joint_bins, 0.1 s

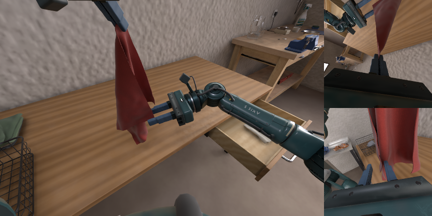R joints 64 23 -70 85 -48 58 -71, 428 95 996, -33 90 -27, 94 35 1, 34. L joints 140 48 -97 110 -77 80 -130, 448 154 1248, 60 -18 -78, 26 97 -2, 2. Torso joints 369. Base. Head 9 40. Camera 113 13 1306, 76 11 -65, 15 -99 0

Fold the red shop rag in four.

128 128 128 127 128 128 128 0 128 128 128 128 128 128 128 1 128 128 128 128 128 128
